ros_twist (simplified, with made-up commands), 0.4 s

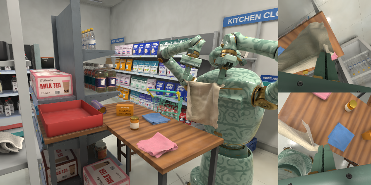R 445 -78 270, 38 -1 -93, 62 -74 26, 2. L 442 123 268, 38 1 -92, 63 73 27, 2. Base. Camera 1204 544 374, -57 -80 -20, -82 58 2

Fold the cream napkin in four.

right_twist: {linear: {x: -0.004, y: -0.002, z: 0.002}, angular: {x: -0.01, y: 0.01, z: 0.01}}
right_gripper: {position: 0.000}
left_twist: {linear: {x: -0.004, y: 0.002, z: 0.003}, angular: {x: 0.00, y: 0.00, z: -0.03}}
left_gripper: {position: 0.000}
cmd_vel: {linear: {x: 0.000, y: 0.000}, angular: {z: 0.000}}
